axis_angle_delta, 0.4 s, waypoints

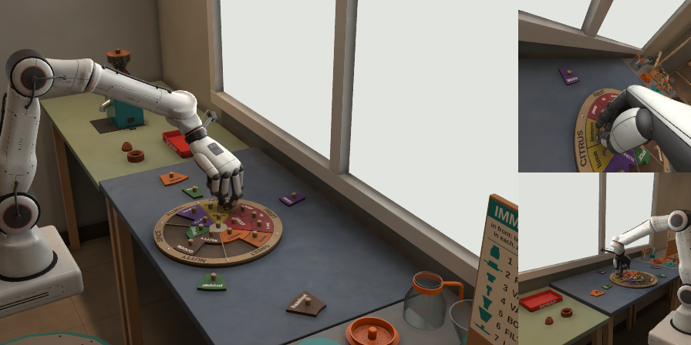R 608 -133 819, 1 0 -100, 39 -92 0, 3, tips 21 53 176, 34 77 178, 8 78 177, -14 60 82, -31 58 75. Base. Camera -122 -1614 1696, 44 78 -43, 87 -50 -1

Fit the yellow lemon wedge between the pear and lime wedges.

position: 0.0 0.1 -0.1; rotation: -0.25 -0.14 -0.96 0.3; gripper: 0.7; thumb: 0.0 -0.1 0.0; index: 0.0 0.3 0.0; middle: 0.0 0.1 0.0; ring: 0.0 0.0 -0.1; little: 0.1 0.0 0.0
base: 0.0 0.0 0.0
